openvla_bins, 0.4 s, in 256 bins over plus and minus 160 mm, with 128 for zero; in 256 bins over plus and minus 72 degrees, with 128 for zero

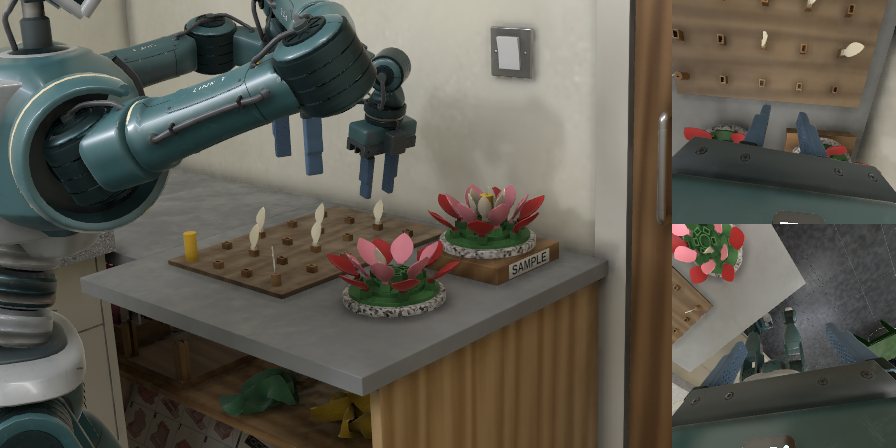R -49 -88 1452, 6 96 28, 36 25 -90, 110. L 69 -61 1890, -8 89 44, 80 -21 57, 37. Base. Camera 1472, -6 -96 -28

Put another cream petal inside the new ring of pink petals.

128 128 128 128 128 128 255 131 110 201 128 203 149 86 128 128 128
